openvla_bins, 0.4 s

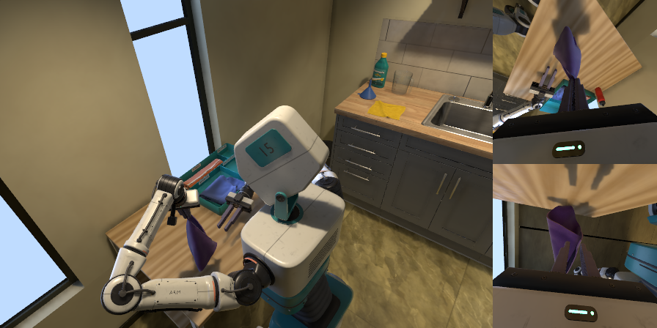R -100 271 1291, -50 67 -55, 85 27 -44, 26. L -218 185 1091, 1 46 89, -99 13 -6, 3. Base. Camera 1132, -7 -78 -62

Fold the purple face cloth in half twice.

112 149 104 125 118 122 51 128 128 128 128 128 128 0 128 128 128
